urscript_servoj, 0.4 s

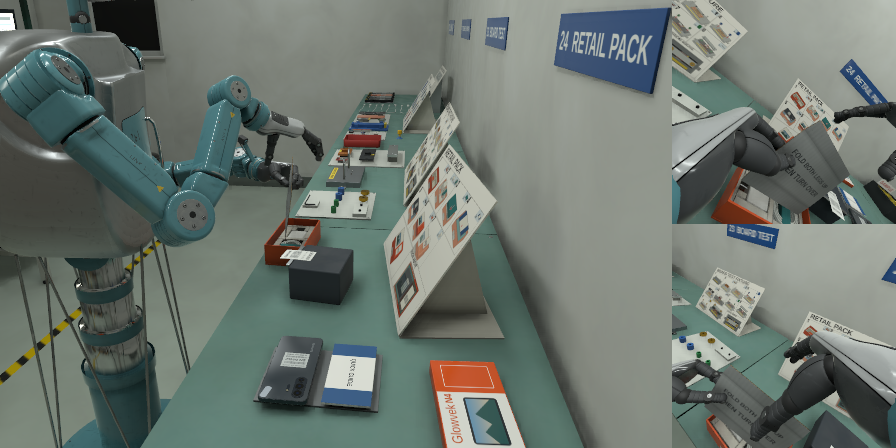R joints 40 4 -44 121 9 -97 62, 457 34 246, 12 42 -90, 99 -2 13, 96, tips 15 -12 123, 21 105 124, 4 106 125. L joints -2 13 2 108 84 -47 20, 448 123 157, 11 -99 -12, -99 -11 5, 0, tips 14 -43 124, 17 -53 125, 5 -53 124. Torso joints 362. Base. Camera 410 -1138 537, 12 92 -37, 99 -13 -1
servoj([0.7066, 0.0731, -0.7611, 2.1175, 0.1525, -1.6877, 1.0777]) # right
rq_move(0) # right
set_thumb([0.015, -0.012, 0.123]) # right
set_index([0.021, 0.105, 0.124]) # right
set_middle([0.004, 0.106, 0.125]) # right
servoj([-0.0338, 0.2324, 0.0294, 1.8763, 1.4597, -0.8275, 0.3421]) # left
rq_move(255) # left
set_thumb([0.014, -0.043, 0.124]) # left
set_index([0.017, -0.053, 0.125]) # left
set_middle([0.005, -0.053, 0.124]) # left
set_torso([0.362])
set_base([0.000, 0.000, 0.0000])

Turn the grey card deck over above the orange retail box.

set_index([0.021, 0.106, 0.124]) # right
servoj([0.0565, 0.2109, 0.0128, 1.5806, 2.1000, -0.9853, -0.6826]) # left
set_thumb([0.018, -0.067, 0.112]) # left
set_index([0.020, -0.035, 0.117]) # left
set_middle([0.005, -0.047, 0.121]) # left
